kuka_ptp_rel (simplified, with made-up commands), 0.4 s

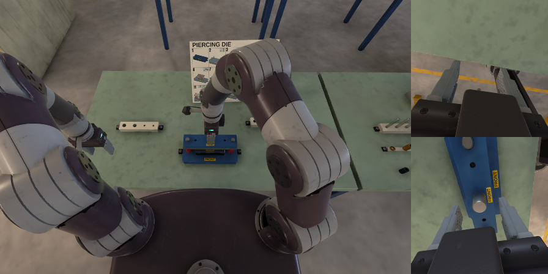R joints -25 28 33 92 0 27 116, 408 -25 1034, -1 0 -100, -100 2 1, 63. L joints 35 11 48 96 0 26 -35, 330 380 1054, -1 0 -100, 0 -100 0, 63. Torso joints 875. Base. Head -1 61. Camera 8 1 1733, 48 -1 -88, -1 -100 0

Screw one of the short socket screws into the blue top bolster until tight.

R: PTP_REL {A1 0.00, A2 -2.98, A3 -1.27, A4 1.35, A5 0.00, A6 2.92, A7 0.00}
L: PTP_REL {A1 -0.04, A2 0.11, A3 -0.04, A4 -0.12, A5 -0.02, A6 0.07, A7 0.06}
